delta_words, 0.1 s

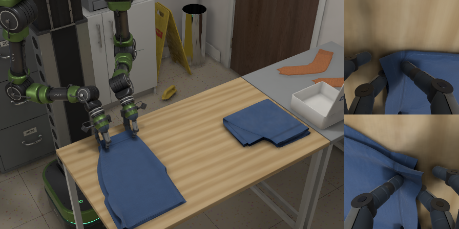R -293 1354 1515, 12 99 -11, -55 16 82, 20, tips 0 -6 147, 12 52 145, -12 10 149. L -184 1354 1586, 5 99 -16, 54 -16 -83, 19, tips 0 7 147, 12 -51 145, -12 -7 148. Base. Camera 2158, 0 62 79, 100 1 0

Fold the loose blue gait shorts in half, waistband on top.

R right 1 down 7 near 2 tipnear 1 tipright 1 close 20t500523485i500475500m500477489 L right 1 down 8 near 1 tipnear 1 close 19t500474484i500526500m500522489 B500500500
